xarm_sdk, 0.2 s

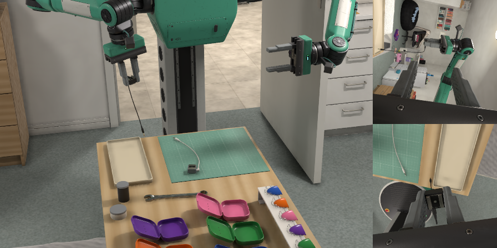R 631 -354 253, -2 12 -99, 24 -96 -12, 25. L 702 54 283, 0 -100 -1, 0 -1 100, 50. Camera 2250 -633 879, -87 24 -43, 28 96 -4
right.set_servo_cartesian([631.3, -354.2, 252.8, -172.9, -0.5, 14.1])
right.set_gripper_position(190)
left.set_servo_cartesian([702.4, 54.3, 283.1, 90.3, -0.1, 0.0])
left.set_gripper_position(386)

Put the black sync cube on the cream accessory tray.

right.set_servo_cartesian([663.1, -361.5, 206.3, -174.7, -0.3, 16.6])
right.set_gripper_position(2)
left.set_servo_cartesian([703.7, 54.4, 281.7, 90.2, 0.0, 0.0])
